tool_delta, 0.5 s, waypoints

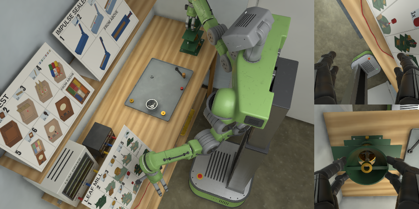R 123 1372 1428, 0 100 0, -41 0 -91, 78, tips 19 -47 147, 18 47 146, -18 45 147, -18 -45 146. L -123 1432 430, 0 100 0, -55 0 83, 126, tips 18 74 147, 18 -74 147, -18 -74 147, -18 74 147. Base. Camera 1580, -7 85 52, 100 8 0

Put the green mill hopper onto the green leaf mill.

R500502504500501499485t499525497i502460492m502462492r502540491 L500500500500500500500 B500500500
